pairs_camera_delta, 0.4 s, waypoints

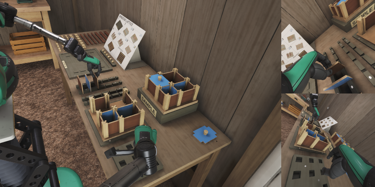R -4 188 725, -5 53 85, 3 -85 53, 19, tips 15 23 125, 15 71 125, 6 43 74, -10 41 66, -21 39 59. L -270 -108 1122, -7 79 61, -88 24 -41, 1, tips 15 -40 125, 24 -56 125, 6 -56 126, -10 -40 61, -21 -40 55. Base. Camera 703, 6 -79 -61

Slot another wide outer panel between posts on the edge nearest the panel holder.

R: position x=+1 y=+0 z=+0 grip=+1 thumb thumb_x=+0 thumb_y=+0 thumb_z=+0 index index_x=+0 index_y=+0 index_z=+0 middle middle_x=+0 middle_y=+0 middle_z=+0 little little_x=+0 little_y=+0 little_z=-1 | L: position x=+22 y=-10 z=-33 rotation rx=-2.1 ry=+5.3 rz=+8.9 grip=-1 thumb thumb_x=+1 thumb_y=-15 thumb_z=-5 index index_x=-2 index_y=+7 index_z=-3 middle middle_x=-1 middle_y=+8 middle_z=-4 ring ring_x=+0 ring_y=-1 ring_z=-4 little little_x=+0 little_y=-1 little_z=-3 | base forward=+0 left=+0 turn_left=+0.0
